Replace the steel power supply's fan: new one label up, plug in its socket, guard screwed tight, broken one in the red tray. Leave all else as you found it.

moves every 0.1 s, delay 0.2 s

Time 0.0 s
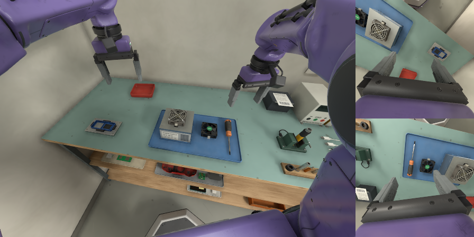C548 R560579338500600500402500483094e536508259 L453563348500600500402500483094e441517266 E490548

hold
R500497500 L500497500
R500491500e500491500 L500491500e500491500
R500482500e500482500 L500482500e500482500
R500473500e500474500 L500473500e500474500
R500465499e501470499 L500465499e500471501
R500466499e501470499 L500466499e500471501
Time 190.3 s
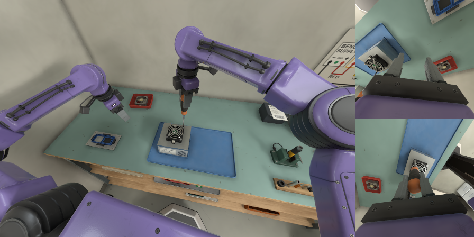C550 R507591344498600500514501401028e563540281 L438611346516598513436500577056e374573277 E516550

R500502500499586500500
R500502500499586500500
R500502500499586500500e482484488
R499502500499586500500
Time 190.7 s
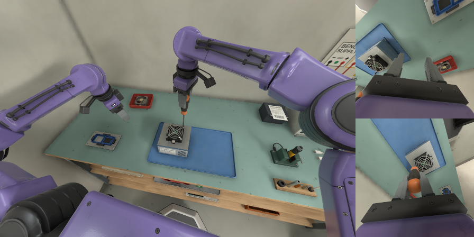C550 R506591343499600501431500427028e559534277 L438611346516598513436500577056e374573277 E516550

R499502500499586500500
R499502500499582500500
R500502500500561500500
R500502500500537500500
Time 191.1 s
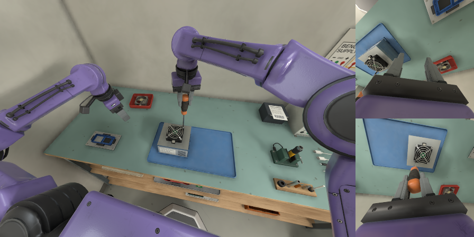C550 R506591344500600501400500508028e553529273 L438611346516598513436500577056e374573277 E516550

hold
hold
hold
hold
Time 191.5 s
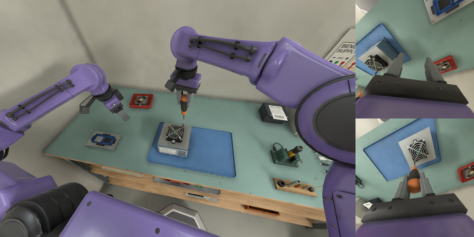C550 R506591344500600501408500539028e550528272 L438611346516598513436500577056e374573277 E516550

R500498500
R500495500500496500500
R500495500500475500500e509504505
R500495500500451500500e516508509
R500498499500431500500
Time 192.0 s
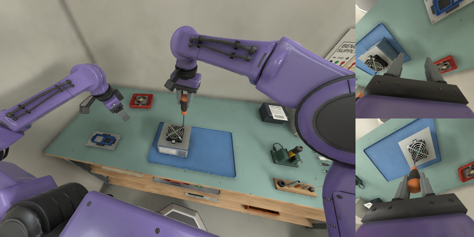C550 R506590343500600501406500534028e551528271 L438611346516598513436500577056e374573277 E516550

R501499500500421500500
R501499500500417500500
R501500500500416500500e520517513
R501499500500416500500
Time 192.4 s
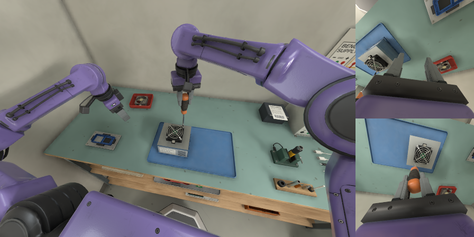C550 R506590343499600501408500460028e556532275 L438611346516598513436500577056e374573277 E516550

R501500500500416501500
R501500500500415501500e514522513
R501500500500415501500
R500500500501415500500e510525513
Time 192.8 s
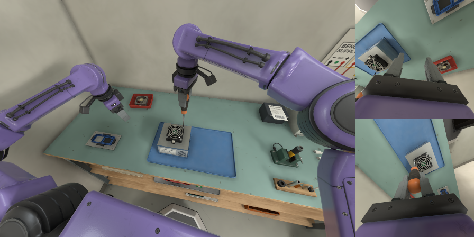C550 R506590343498600500473499404028e562537279 L438611346516598513436500577056e374573277 E516550

R500500500501416500500
R501500500501416500500
R501500501501416500500e503525511
R501500501500415500500
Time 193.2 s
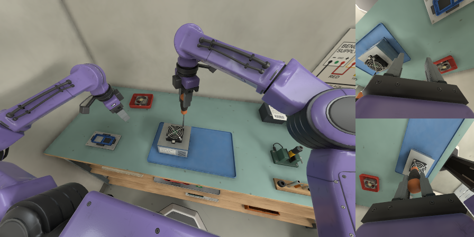C550 R507590343499600499559500419028e564545283 L438611346516598513436500577056e374573277 E516550

R500500501500415500500
R500500500500415500500e499525508
R500500500500415501500
R500499500500415501500
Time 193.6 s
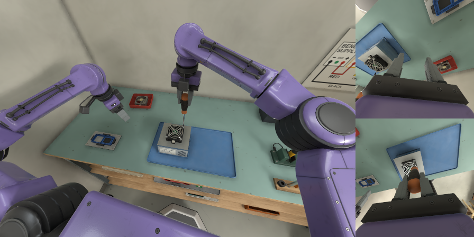C550 R507590344500600498600500495028e564552286 L438611346516598513436500577056e374573277 E516550

R500499500500415501500e495526507
R500500500501416500500e497521505
R499501500501420500500
R499504500501440500500
